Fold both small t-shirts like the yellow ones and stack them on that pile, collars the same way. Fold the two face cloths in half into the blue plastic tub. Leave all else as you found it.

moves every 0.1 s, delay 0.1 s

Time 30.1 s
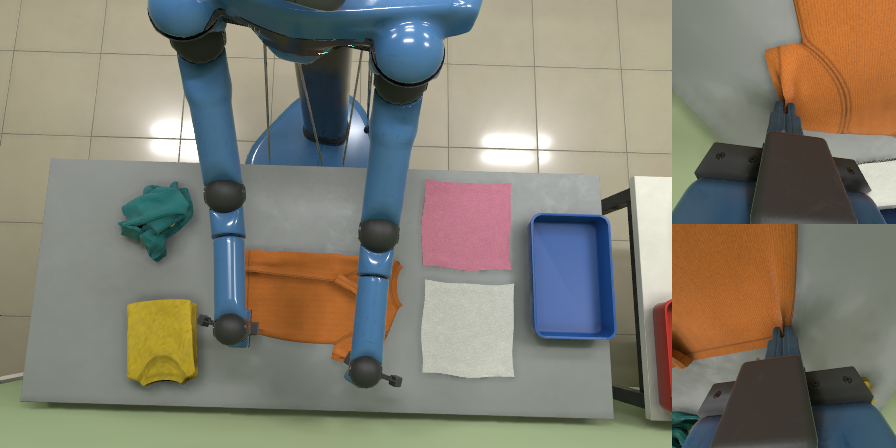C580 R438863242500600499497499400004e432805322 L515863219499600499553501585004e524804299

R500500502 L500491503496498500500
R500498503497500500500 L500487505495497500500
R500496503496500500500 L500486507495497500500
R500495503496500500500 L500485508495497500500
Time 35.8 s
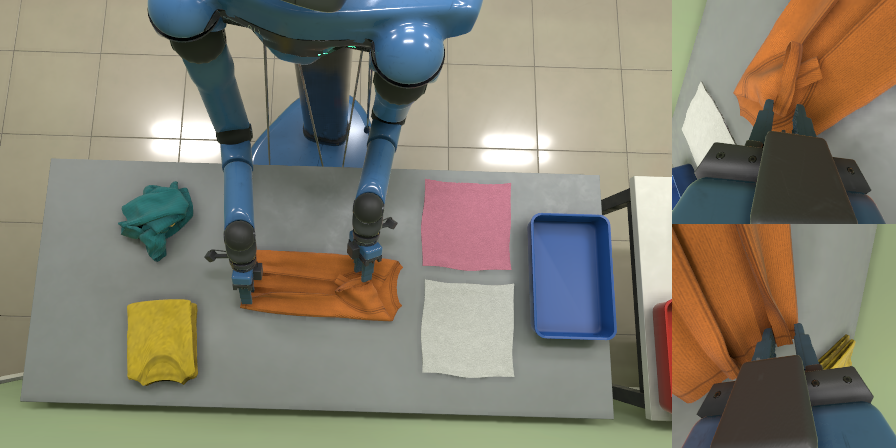C580 R439859263498580441498441420030e429838372 L517855278498577437455556570030e535839387

R500499501502500500500
hold
hold
hold
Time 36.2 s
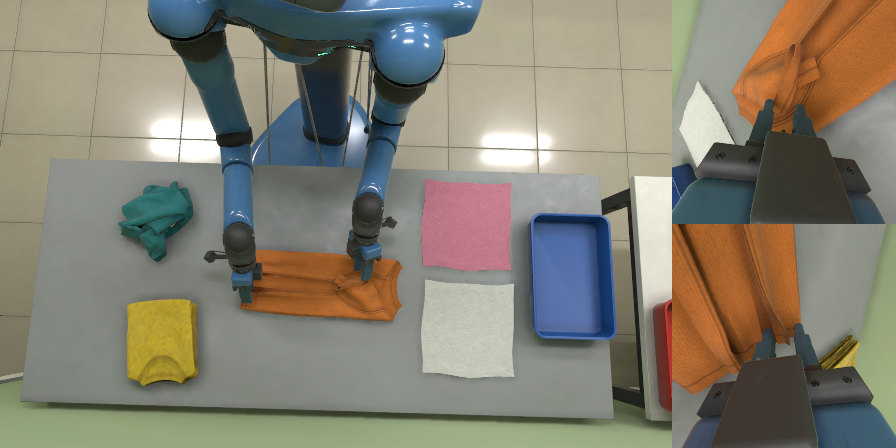C580 R439859263498583444498444417030e429837370 L517855278498578438455555571030e535839386

hold
hold
R500500500 L500500500
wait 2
R500500500504500499500
R500500500509500499500 L500500502
R500499500511500500500
R500499500511500500500 L500499502501501499500
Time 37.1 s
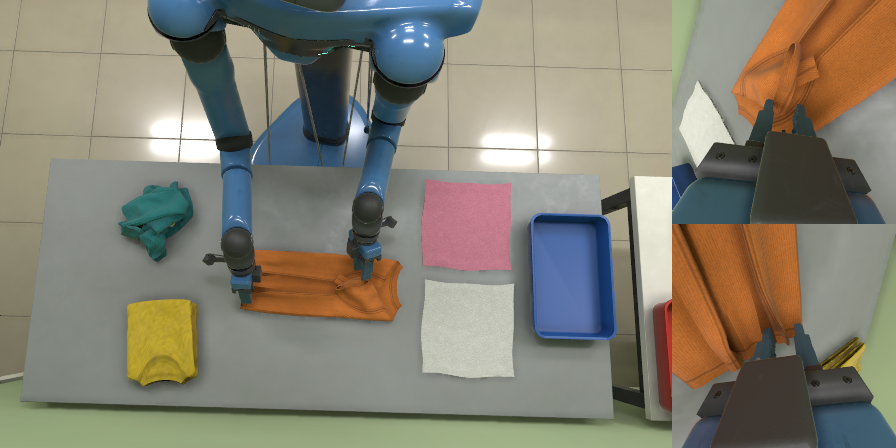C580 R439859263498587452497452413030e430836367 L517855279498578438455555571030e535839387

R500500500511500499500
R500500501511500499500 L500499502
R501500501511500500500 L500498501501501499500
R500499500510500500500 L500498501
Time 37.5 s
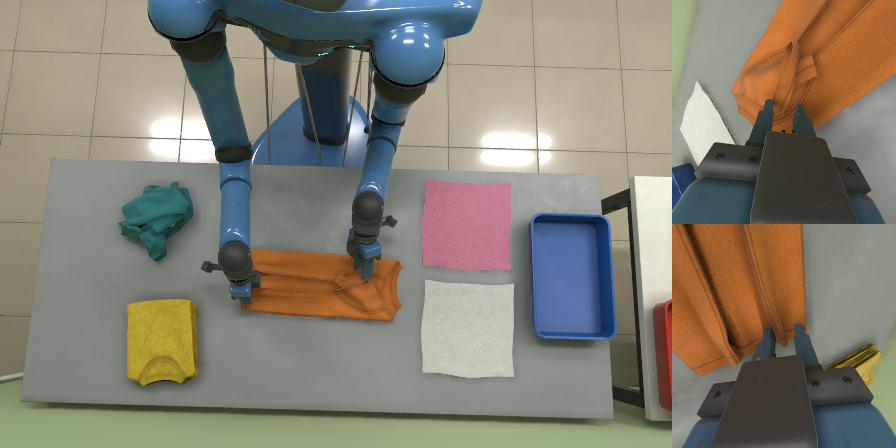C580 R439859263499594467497467406030e430833358 L517854279498579439457554572030e535839387

R500499500510500499500 L500498501501502499500
R500500501510500499500 L500498501501502499500
R501500501510500500500 L499497500501502498500
R501500501509500500500 L499497500502503498500
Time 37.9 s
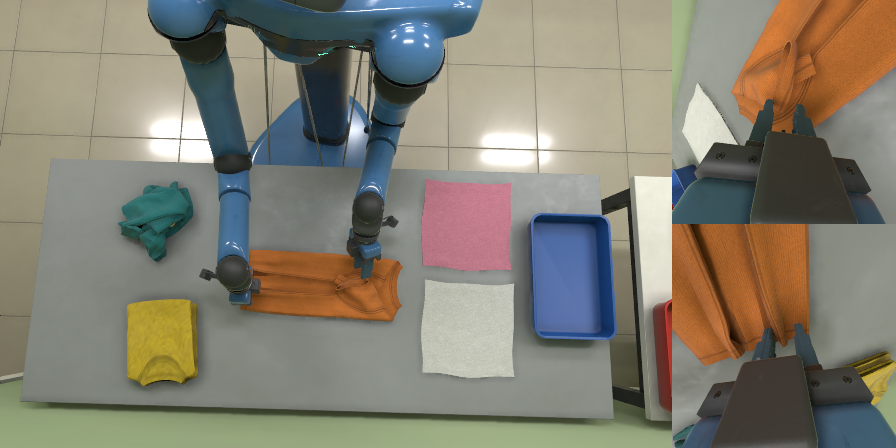C580 R439859263500598482497482402030e431829350 L517853279498580440460554574030e535839386

R501500501508500500500 L498497500502504497500
R500501503508500500500 L497496500502506496500
R501501505507500500500 L494494500503509493500
R501501506506500499500 L491493499504512492500
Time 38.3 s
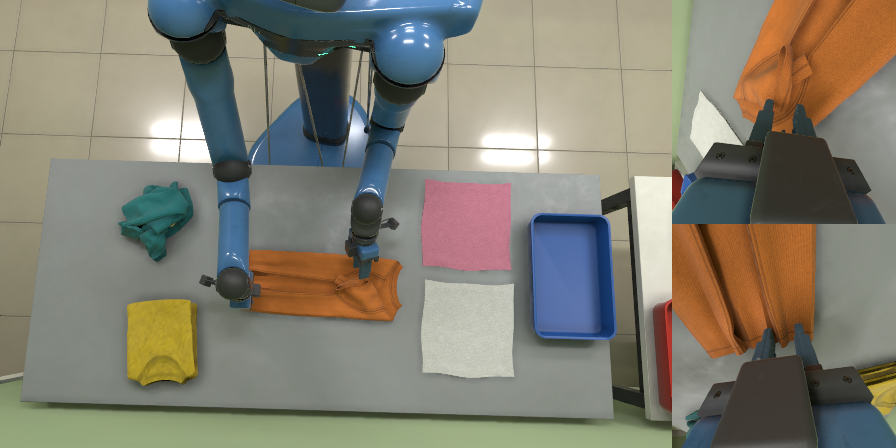C580 R439859264500600495497495400030e431825344 L515852279498582443469554578030e534840383

R501501507504500499500 L489495498504513491500
R500501508 L489497497504513491500
R500500508 L489498495504514492500
R500500509 L489498494504514492500
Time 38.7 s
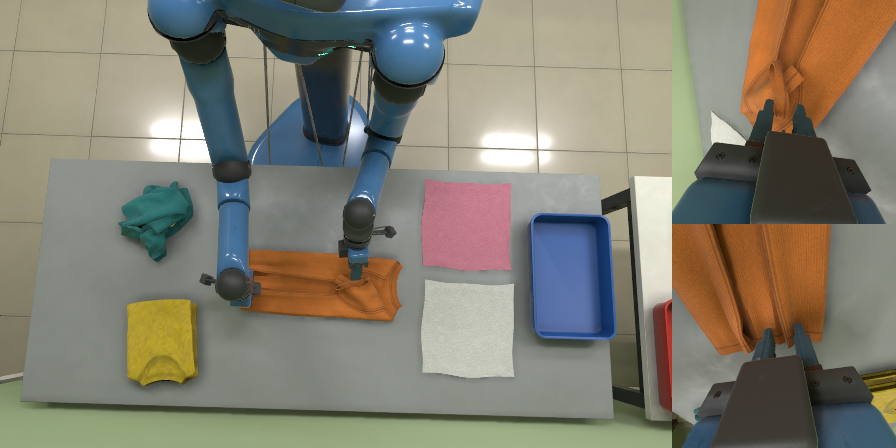C580 R439860268501600499497499400030e431825344 L510850278498586449496551586030e532840373

R501500508 L488498493504513492500
R501501507 L488498492504513493500
R500500504 L489499492503512494500
R500500503 L491500493503511495500
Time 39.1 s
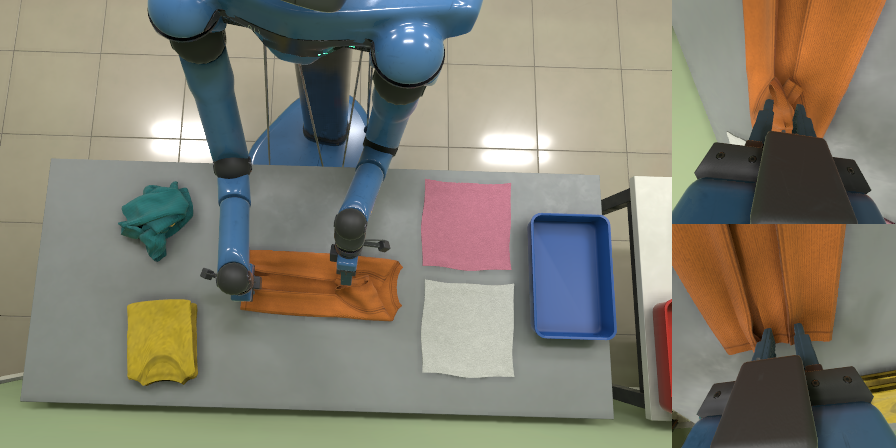C580 R440860271501600499497499400030e431827346 L506849275499589454517546587030e530840366

R500498502499500500500 L492500495503510495500
R500496501498500500500 L492499495502508496500
R500495501497500500500 L493499495502507497500
R500495502497500500500 L493500496502507497500
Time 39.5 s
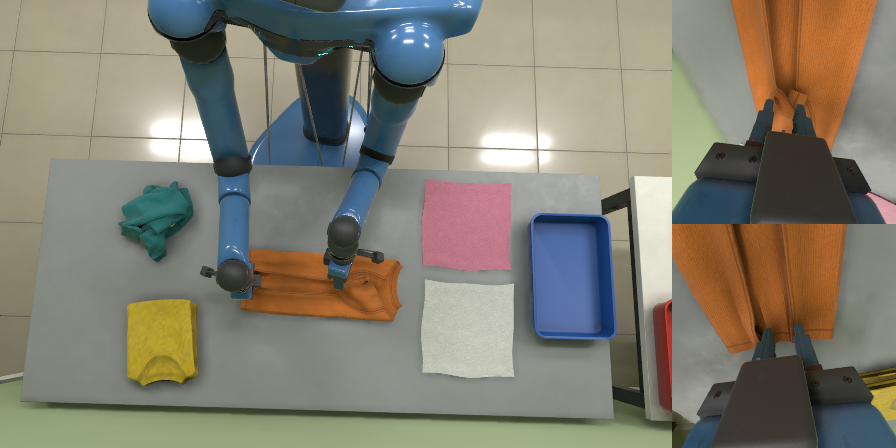C580 R439859271501600497497497400030e431827347 L502849272499591458532541586030e527840360

R500494501497500501500 L494500496501506497500
R500494500497500501500 L496499496501505498500
R500496500498500500500 L498500498
L499500500
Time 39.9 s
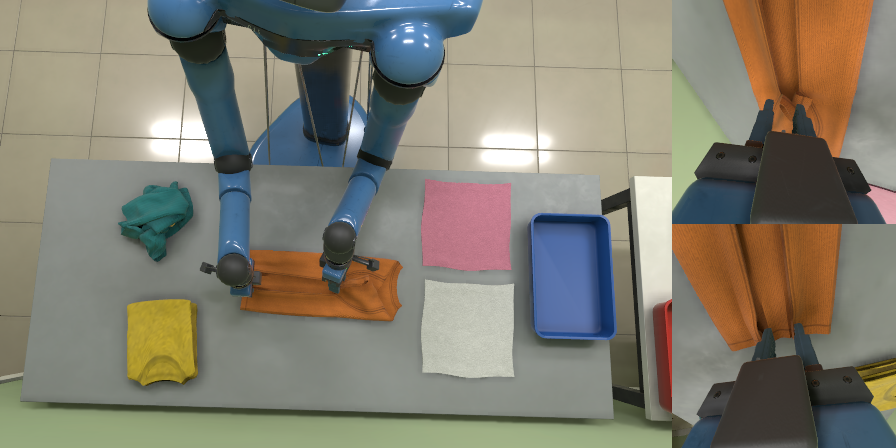C580 R440856272500600493497493400030e431829349 L500849271498592460541537583030e526839357

hold
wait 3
R500497500 L500497500
R500490500e500492500 L500491500e500491500
R500482500e500483501 L500483500e500483501
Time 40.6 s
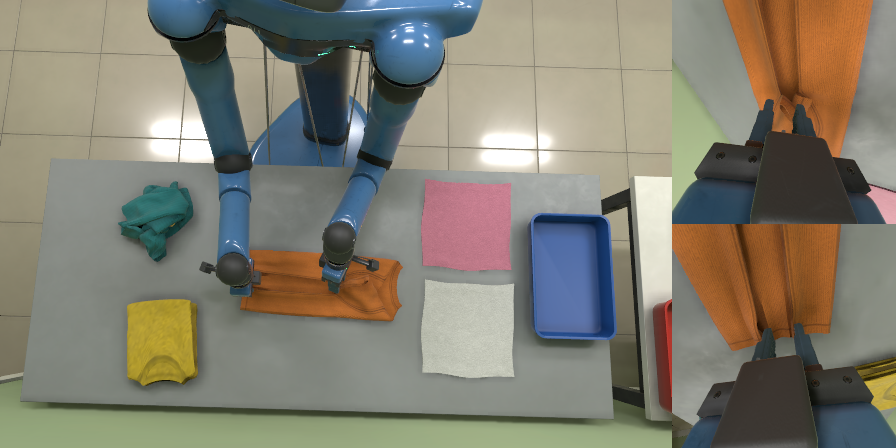C580 R439856272500600492497492400030e431829349 L499849271498592460540537583030e525839356

R500477500e500479500 L500477500e500479499
R500475501e500479499 L500475501e499479498
R500476501e500479499 L500476500e499479498
R500480500e500480501 L500480500e500480501
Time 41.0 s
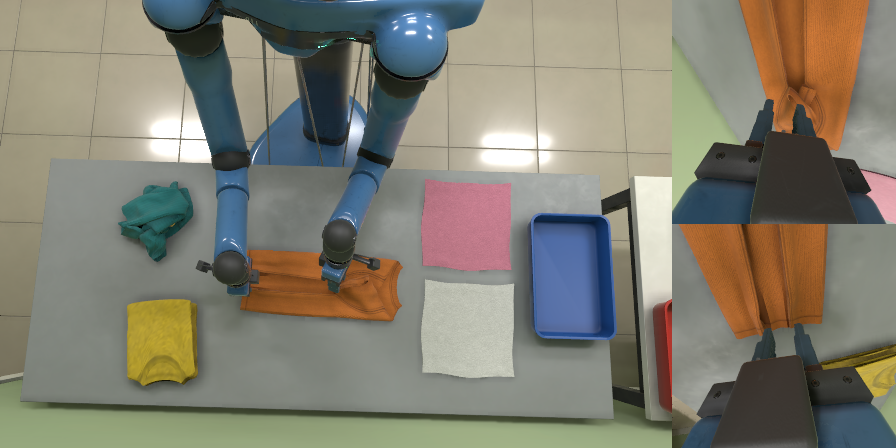C580 R439846272500600492497492400030e431820349 L499839271498592460540537583030e525831356

R500487500e500482503 L500487500e502481504
hold
hold
hold
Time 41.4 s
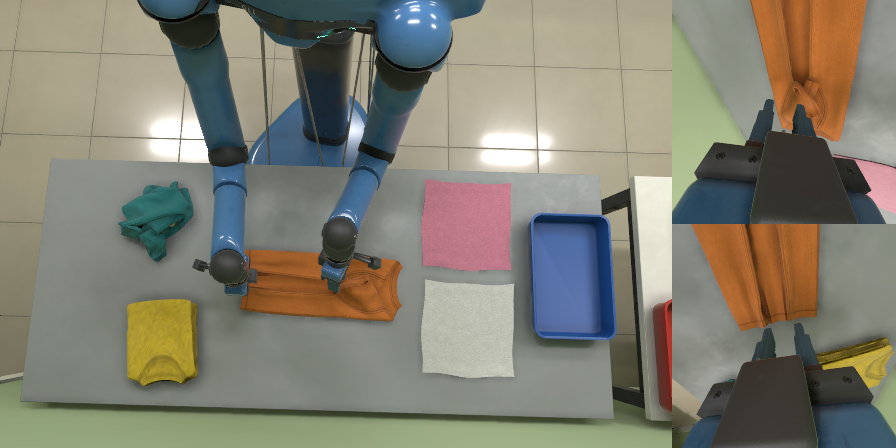C580 R439840272500600492497492400030e431813350 L499834271498592460541537583030e525823357

hold
hold
R500499502499503500500 L497499499501502499500
R500499503498505500500 L494499497501503498500
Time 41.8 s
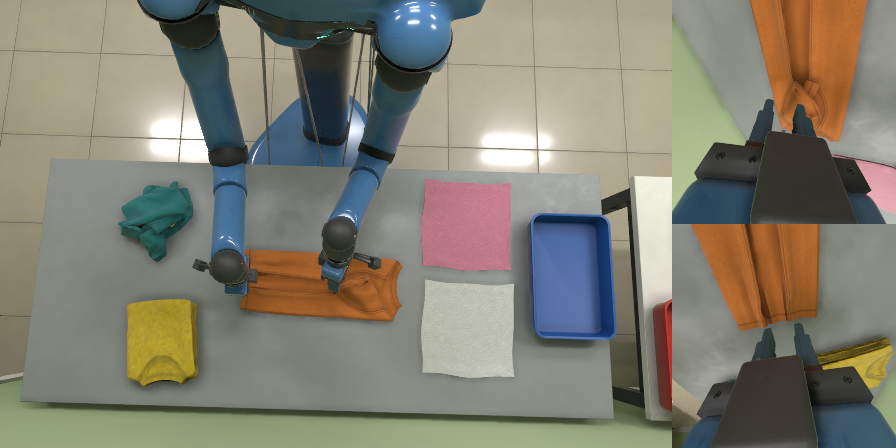C580 R439841272500600492497492400030e431813349 L499834271498592460540537583030e525823356

R500500504498506499500 L492500496502504498500
R499500505499507499500 L491501496503505498500
R499500505498507499500 L490500495502506498500
R500500505498508499500 L490501495502506497500
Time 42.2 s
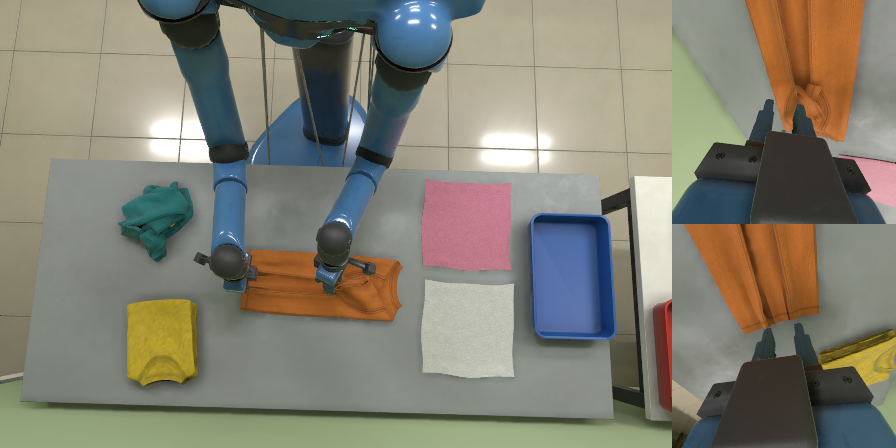C580 R439840273500599490487490401030e431814352 L496834269499593463547533582030e523822353

R500500506498509499500 L489501495503506497500
R499500506498509499503 L488501495504506498503
R499500507497509499500 L487501494503507498500
R499500507497510499500 L487502493503508497500
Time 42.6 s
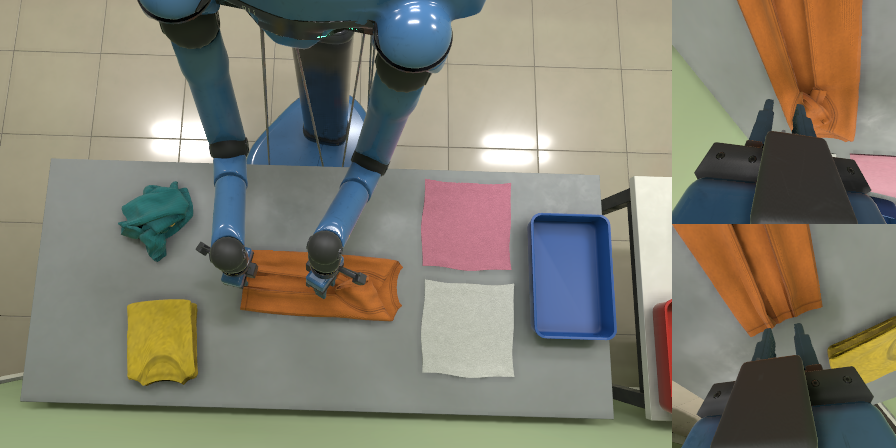C580 R439841276500599486474487404030e431816356 L491834267499594467555528578030e520821348

R500501506497511499500 L486502494504508497500
R500501506497511498500 L485502494504508498500
R500500507498512498500 L484502493503508498500
R500501507498512498500 L484502494504509498500
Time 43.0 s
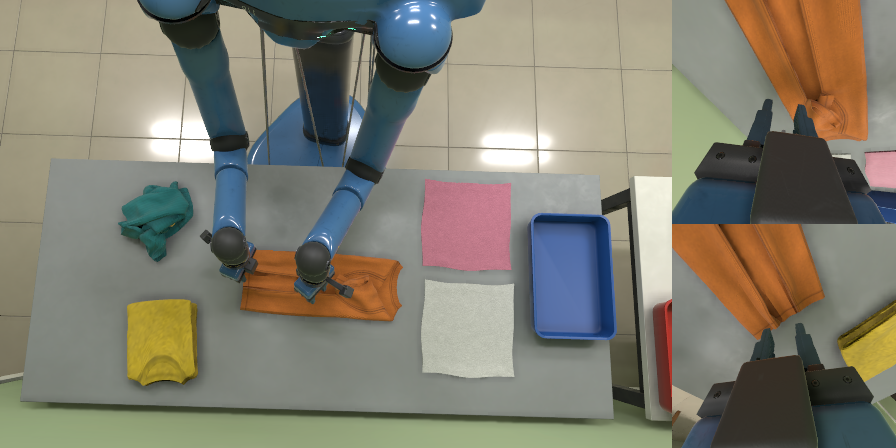C580 R439841279500598482459483410033e430818361 L485836264499596473566521572033e516819342

R500501507497512497500 L484503495504510498500
R500501507497513497500 L483503495504510498500
R500501506498513497500 L483504495503509497500
R500501506499513497500 L483504496503509498500
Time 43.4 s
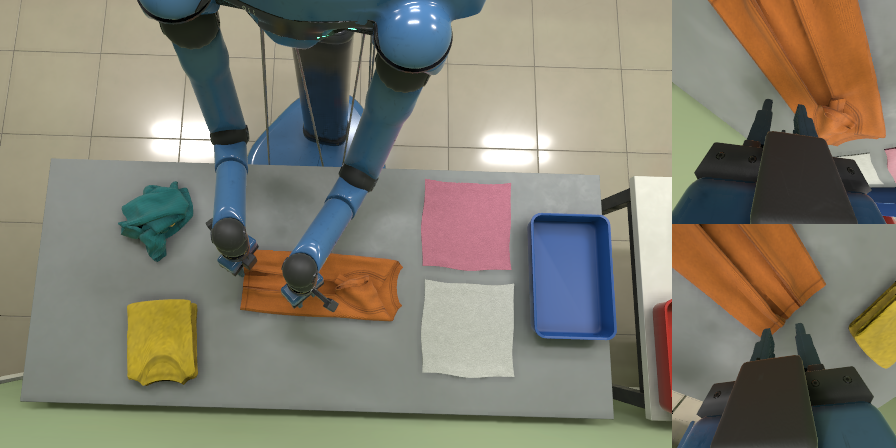C580 R439841282499597477439482423033e430821367 L476837261500598479578513562033e511815335

R500501505499513497500 L482504497504510498500
R500502505499513497500 L482504497504511498500
R500502504499513497500 L482505498503510499500
R501502504499513497500 L481505499503510499500
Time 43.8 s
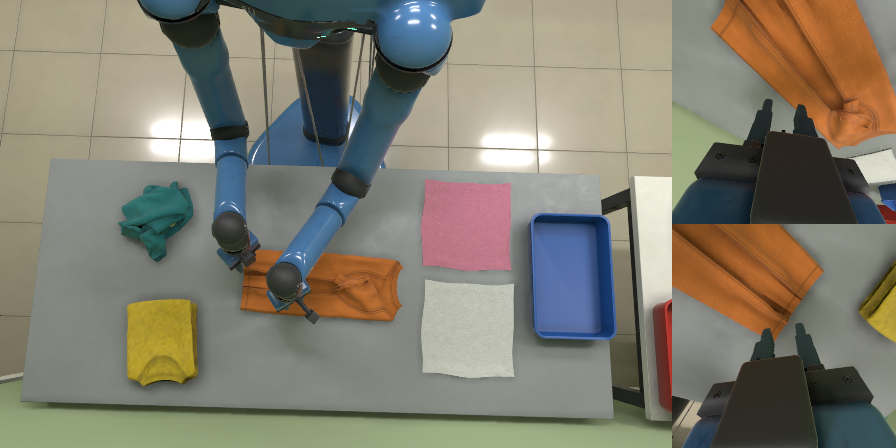C580 R439842284499597476426484435033e429821369 L470839259500599484586508551033e507812332

R501502504500515496500 L480505501503511498500
R501503503500516496500 L479505501503512499500
R501505503500516496500 L478507500504513499500
R501506503500516496500 L478508500504513499500
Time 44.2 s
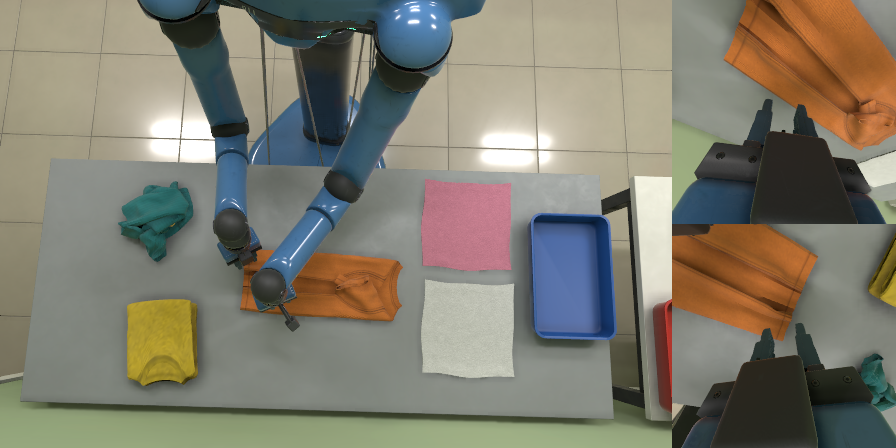C580 R439843286499597476412488454033e429822371 L461842259500599489593504536033e503809329

R501506503500517496500 L477508501503513499500
R502506503500516496500 L477508501503512499500
R502506503500515496500 L479508500503511500500
R502507502500514496500 L481508500503511500500
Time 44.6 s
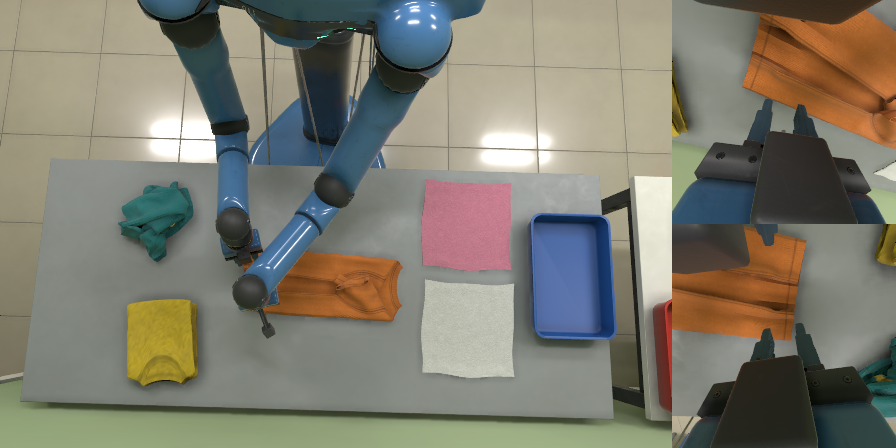C580 R440846287499597476403493477033e429822373 L450846259501600495599500517033e497804325

R502507502500512497500 L483509501502510500500
R502507502500511497500 L485509501501508500500
R502507501500509498500 L489508500501506500500
R501507501499506499500 L492508500501505501500
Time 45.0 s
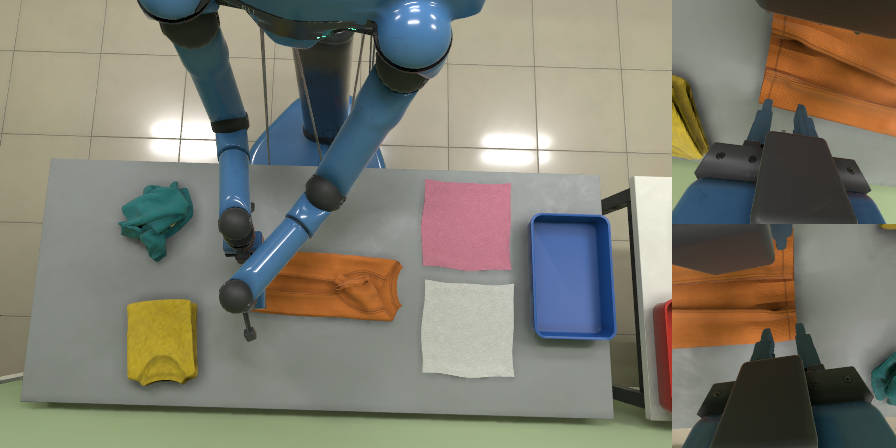C580 R441849288499597476400499497033e429823375 L443850260501600498600499502033e492800322

R501507501499503499500 L495508500501503501500
R501507500500502499500 L497507500500502500500
R500506500 L499507500
R500506500 L500507500
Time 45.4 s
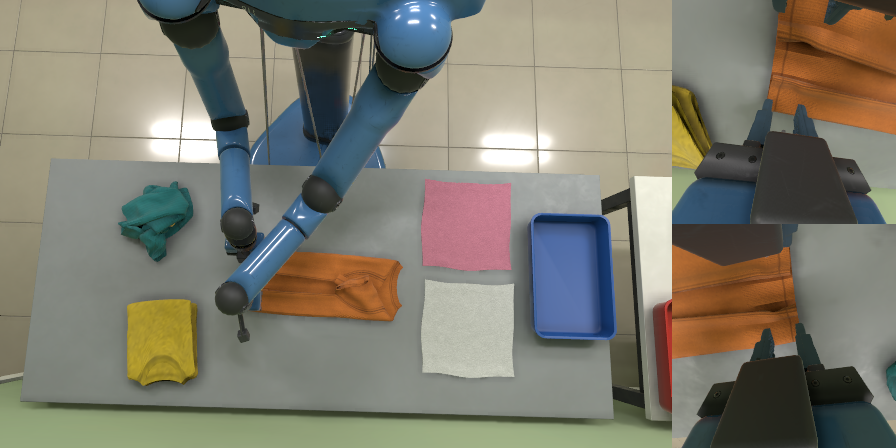C580 R441853288499597476400500504033e429823377 L440854260501600500600499496033e490798322

R500507500 L501507500
R500507500 L500507500
R500506500 L500507500
R500506500 L500506500
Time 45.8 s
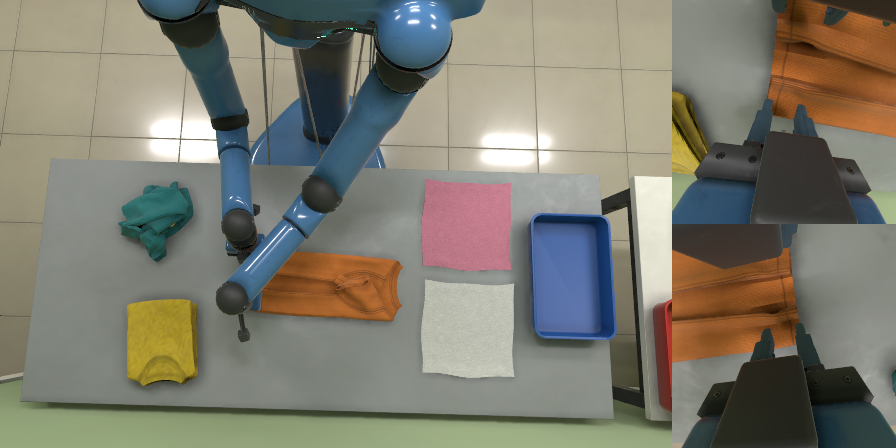C580 R441856288499597476400500504033e429823377 L440857259501600500600499496033e490798322

R500506500 L500505500
R500506500 L500505500
R500505499 L500505501
R500504499 L500504501
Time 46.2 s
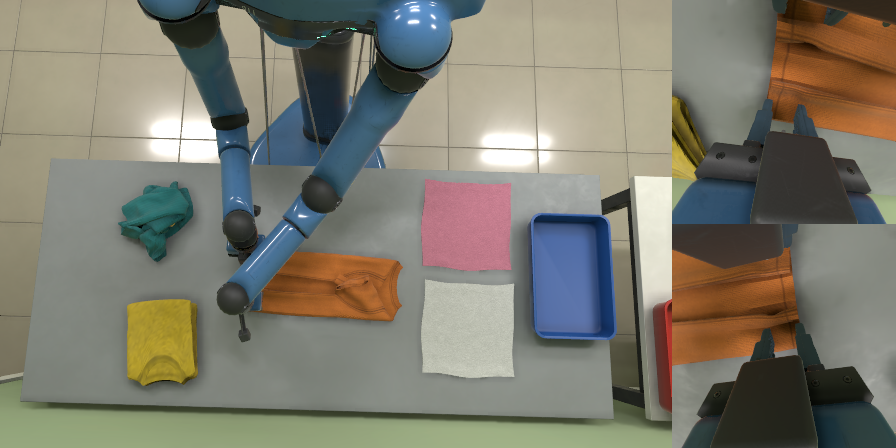C580 R441859288499597476400500504033e429823378 L440860259501600499600499496033e490798321

R500504500 L500504500
R500504500 L500503500
hold
L501501500
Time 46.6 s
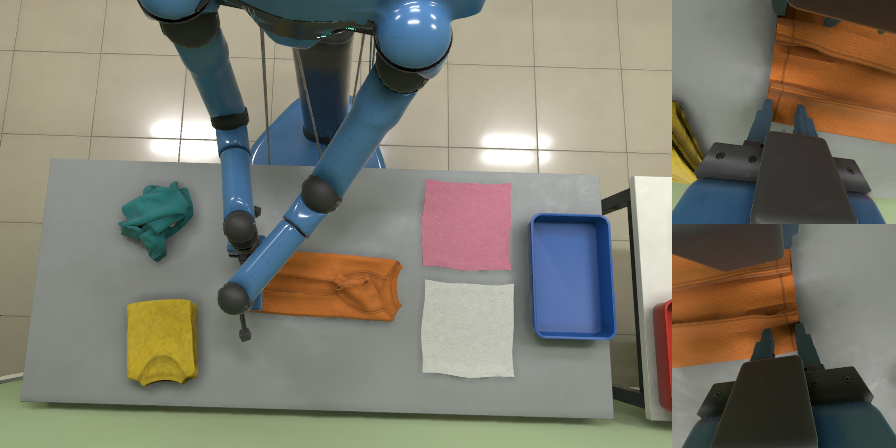C580 R441861287499597476400500504033e429823378 L440861260501600499600499496033e490798321

hold
hold
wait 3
R500501500 L500501500
R500502500 L500502500
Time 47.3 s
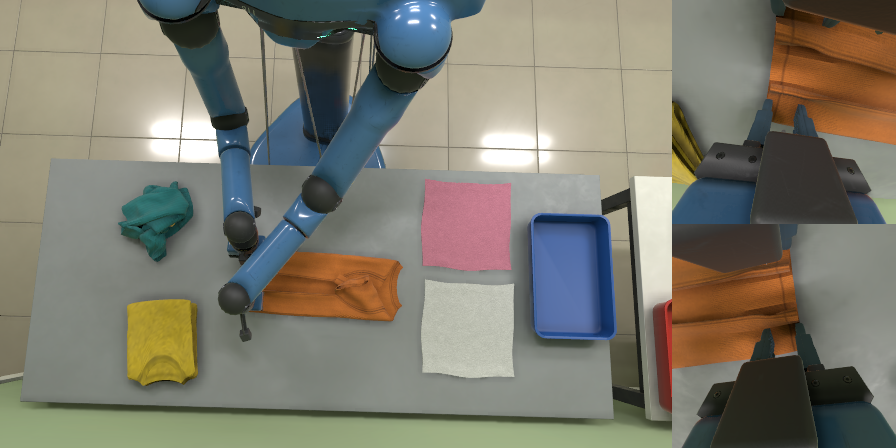C580 R441861287499597476400500504033e429823378 L440862259501600499600499496033e490798321

L500502500
R500501500 L500502500
R500502499 L500502500
L500502500
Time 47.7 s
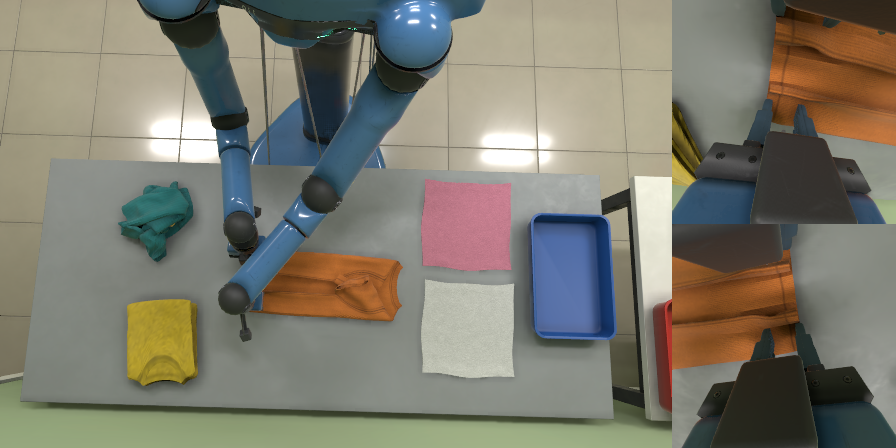C580 R441862287499597476400500504033e429823378 L440862259500600499600500496033e490798321

L500503500
R500502500
hold
R500502499500500500494 L500503500500500500494
R501502499 L501503500
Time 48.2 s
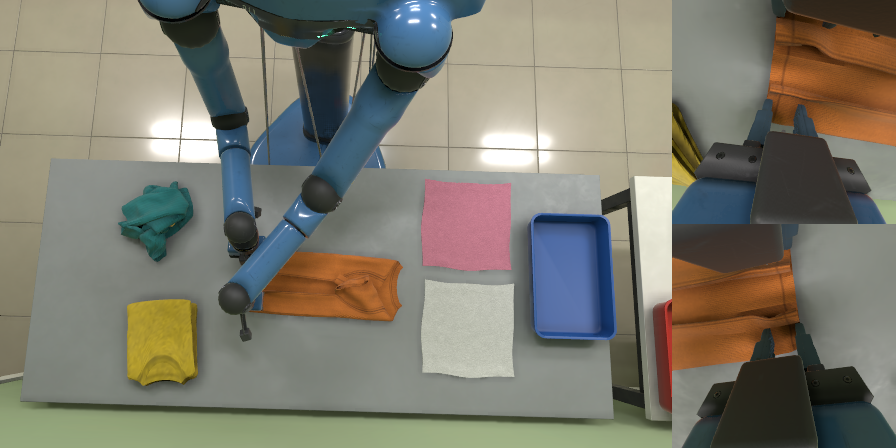C580 R441862287499597475400500504033e429823378 L440863259500600499600500496033e490797321

R502502499500500500490 L502503500500500500490
R503503499500500500490 L503503500501500500490
R504503499500500500490 L505503500501500499490
R504503499500500500490 L505504500
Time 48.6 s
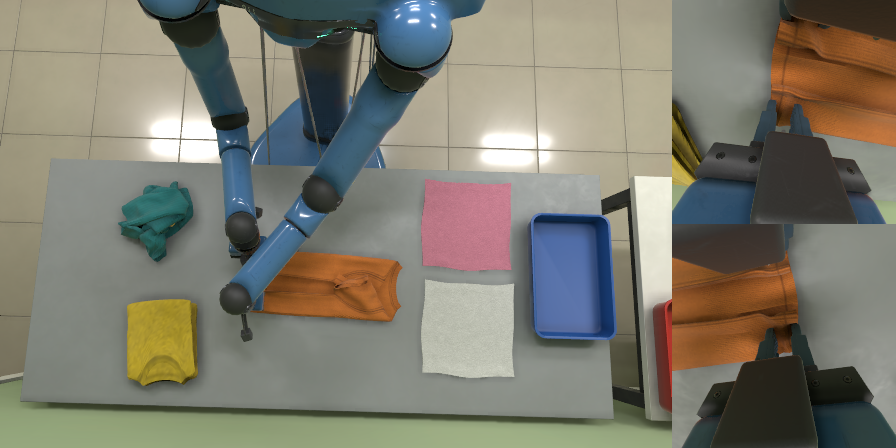C580 R442862287499597475400500504018e429823378 L441863259500600500600500496023e491798321

R504503500501500500491 L505504500500500500490
R504503500 L505504500500500500492
R504504499 L505504500500500499493
R503504499500500500495 L505504500
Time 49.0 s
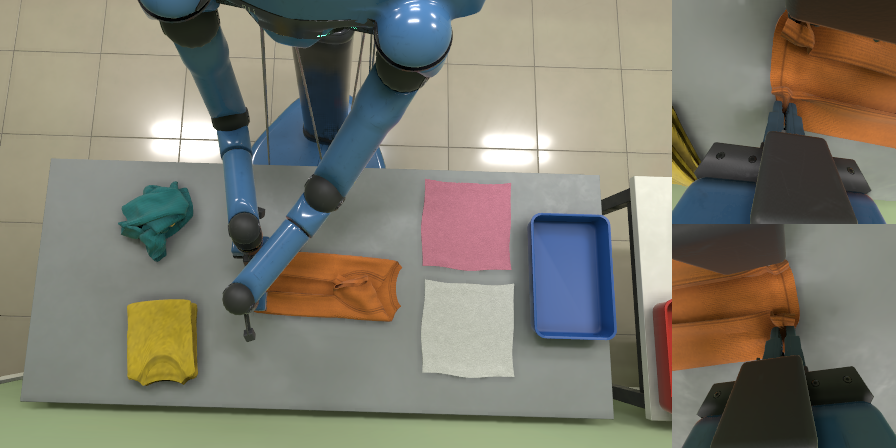C580 R443862287499597476400500504009e429823377 L442863259500600499600500496007e492799322

R503504500
R502504500 L503504501501500500500
hold
hold
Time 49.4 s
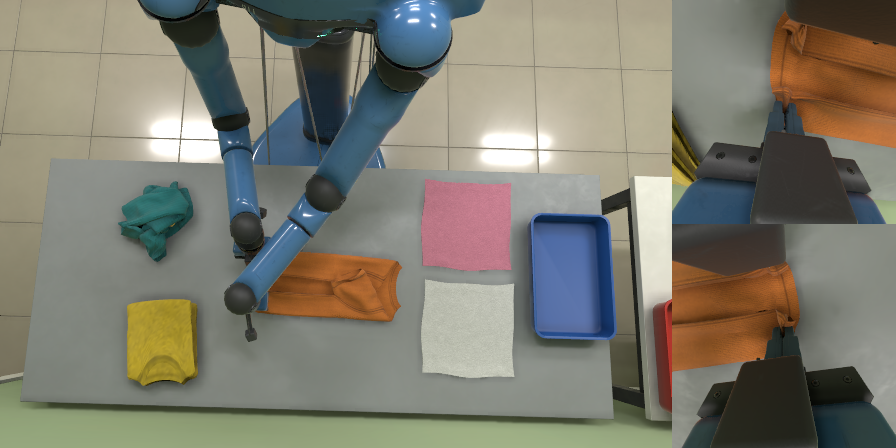C580 R444862287499597475400500504005e429823377 L443863259500600499600500496007e493800322

L501505500
L501504500
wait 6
R501503500 L501503500
R501500500500500499500 L502500500
R501496500499500499500 L502496500500500500500
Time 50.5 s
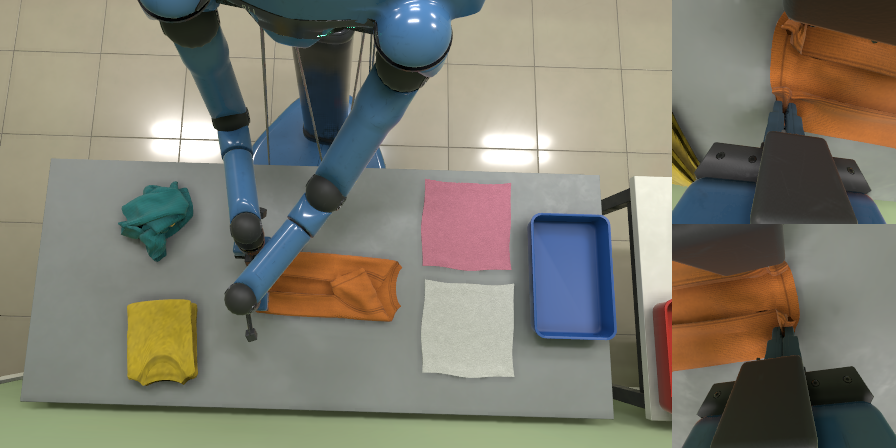C580 R444862287499597475400500504005e429823377 L443862259500600500600500496007e493800322

R502491500497500500500 L502491500500500501500
R503487501496499500500 L502486501499500502500
R504484501496499500500 L503482500499500503500
R505482500495500500500 L505481500499500503500
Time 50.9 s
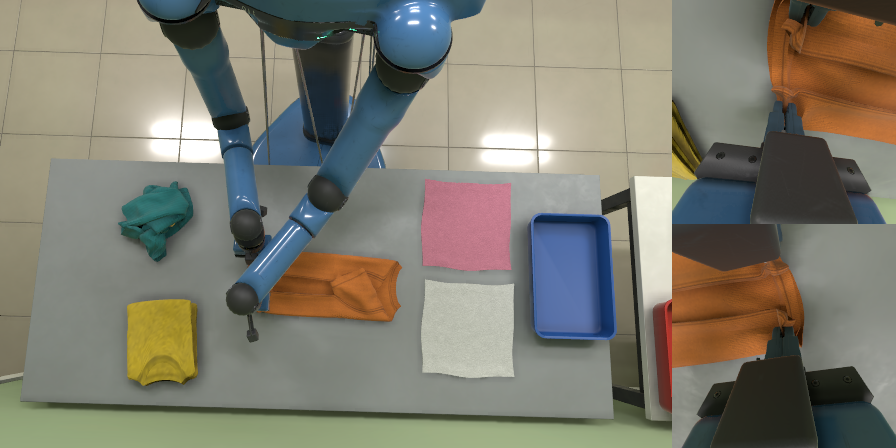C580 R445858287500596472400500503005e429824379 L444859259498600499600502496007e494801323

R507481499493501501500 L508480499498500503500
R509479499492500501500 L509479499497500503500
R511478499492500501500 L511478499497500504500
R513479499492500501500 L513479499497500505500
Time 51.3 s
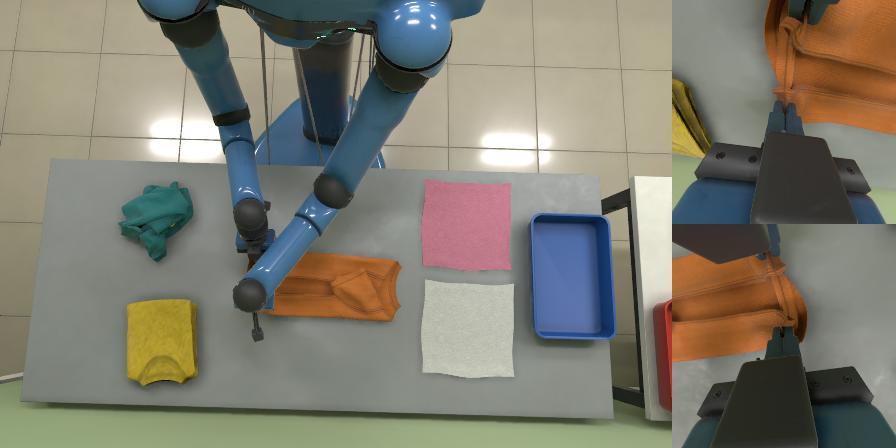C580 R448850287499593462400500503005e430824381 L447850259493600496600507496006e498805325

R515481499492500501500 L514481499497500504500
R515483498493500501500 L515483499497500503500
R515485498495500501500 L516486499498500502500
R516487498496500501500 L515487498498500502500
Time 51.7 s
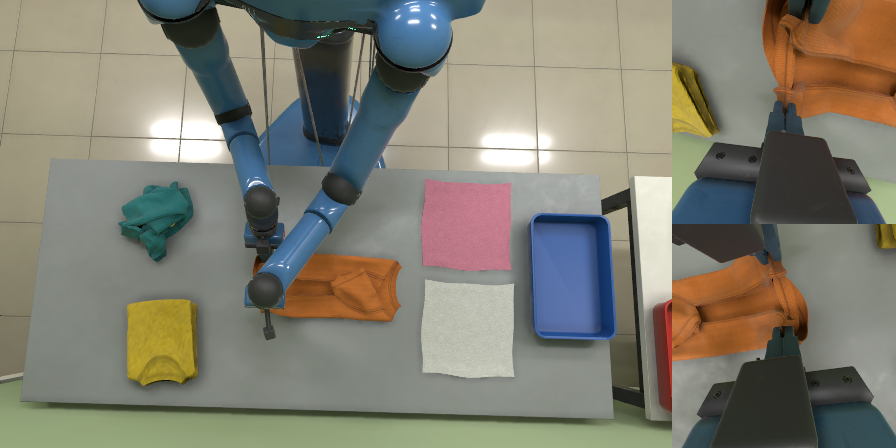C580 R454841286497587452400498504005e431824382 L454841259487599491599513496006e503808327

R516489499497500500500 L515489499498500502500
R514491499497500500500 L514491499498500502490
R512493499 L512493499
R510495500499500501500 L510495499499500501500
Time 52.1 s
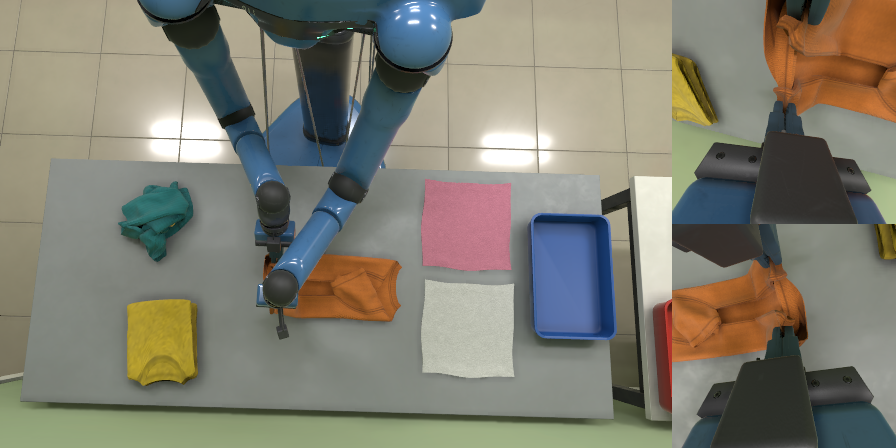C580 R461836285496585447400498504005e433824380 L460836258484598488599516495006e507810329

R506497500 L506498500
hold
hold
hold
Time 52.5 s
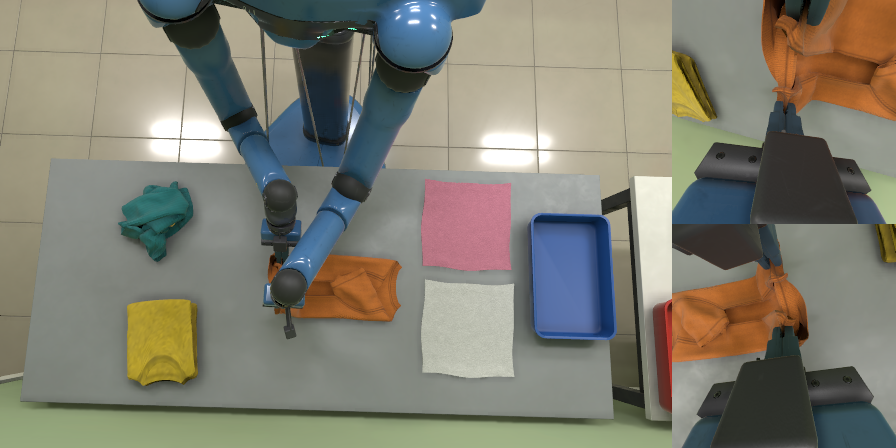C580 R464835285495584446400497504005e434823379 L463835258482598487598517495005e508811329

L499499500
hold
hold
hold
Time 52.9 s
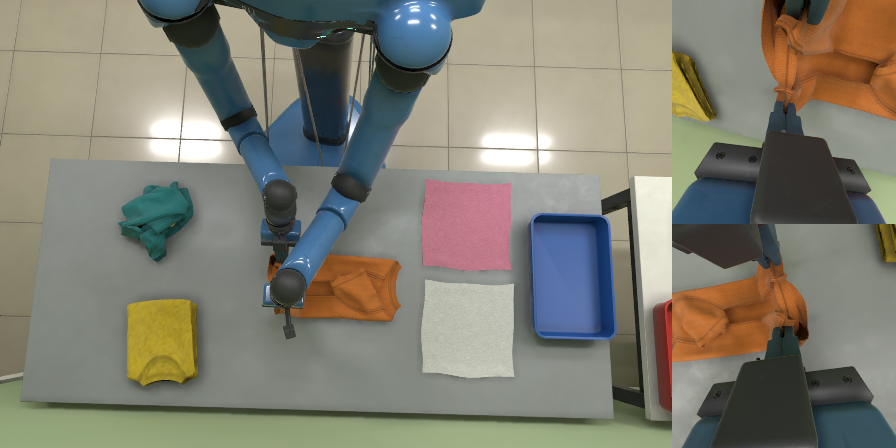C580 R464835285495584446400497504005e434823379 L463835258483598487598517495005e508811329

hold
hold
hold
R500500500
hold
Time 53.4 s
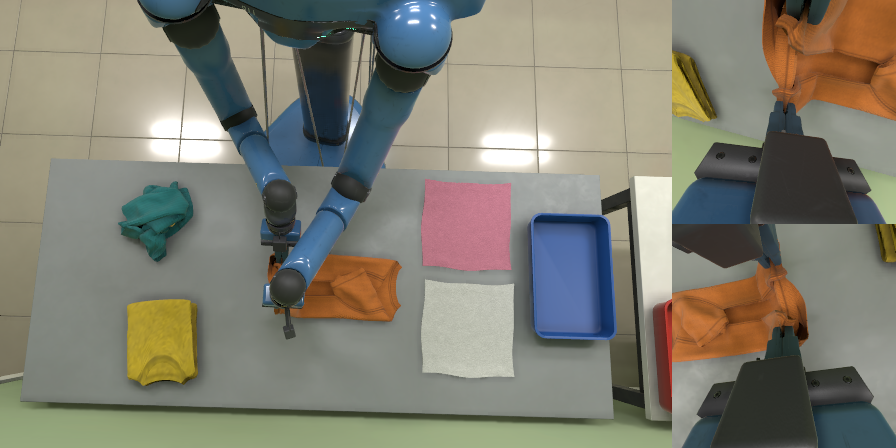C580 R464835285495584446400497504005e434823379 L463835258483598487598517495005e508811329

hold
hold
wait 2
B500502500
B499509500
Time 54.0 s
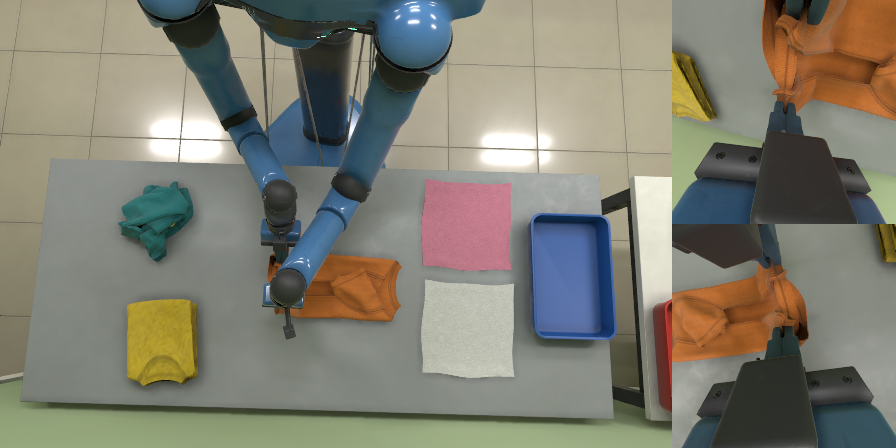C580 R464835285495584446400497504005e434823379 L463835258483598487598517495005e508811329

B497518500
B495528500
B494536501
B493543501
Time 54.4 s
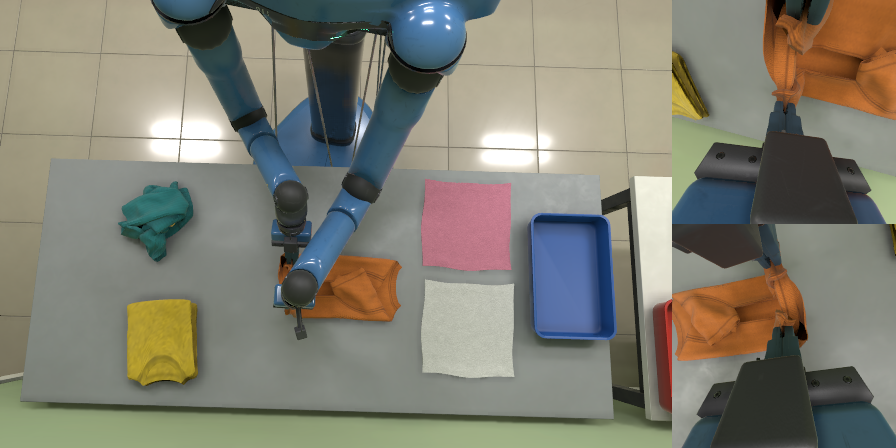C580 R473835285496584446400497504005e441823379 L472835257483598487599516495005e515811329

B492548500
B491551500
B491551500
B492549500
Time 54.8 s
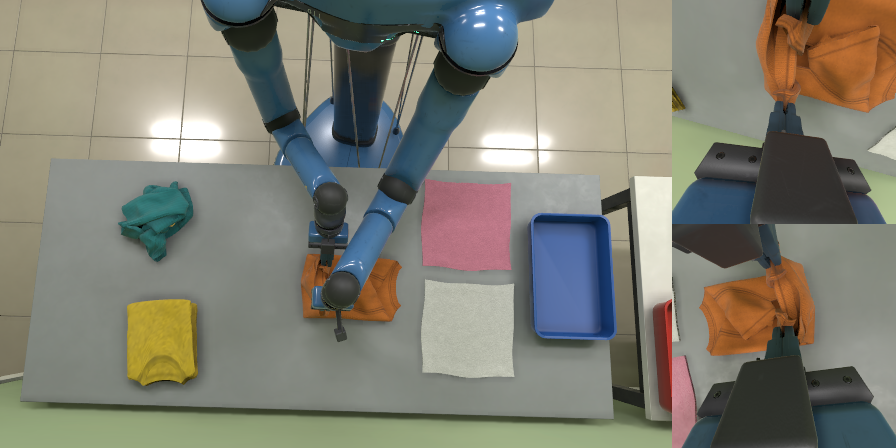C580 R496835284495584446400497504005e463823378 L495835256483598487598517495005e537811328

B493546501
B493541501
B494534500
B496526500
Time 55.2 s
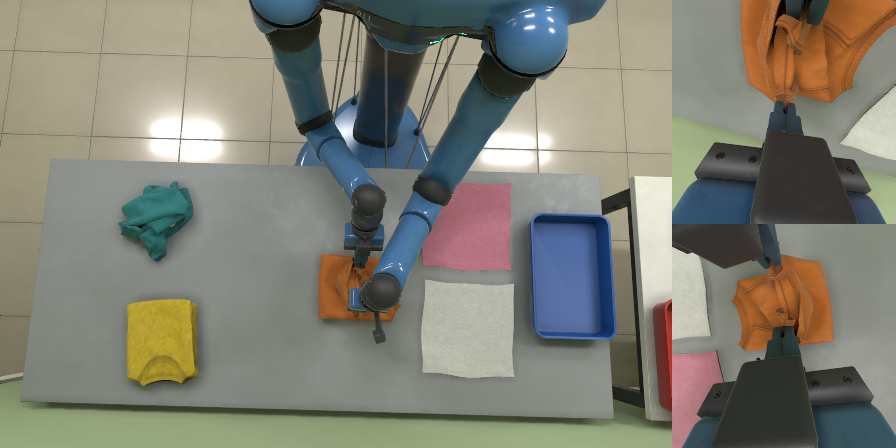C580 R516835283495584446400497504005e484823377 L515835255482598487598517495005e558811327

B497516500
B499507500
hold
hold
